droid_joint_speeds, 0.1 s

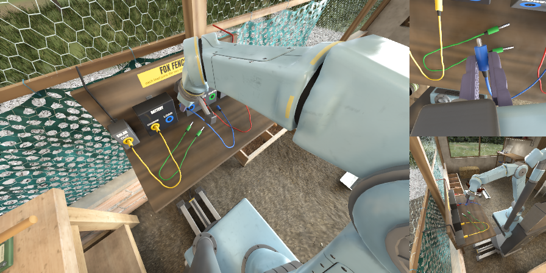R joints -67 17 16 92 -7 58 -46, 121 539 183, -13 40 -91, 95 31 0, 12. Torso joints 433. Camera -18 240 507, 33 43 -84, 80 -60 0

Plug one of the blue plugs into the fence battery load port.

[-0.53, 0.26, -0.28, 0.25, -0.23, -0.77, 1.34, 1.00, 0.000]
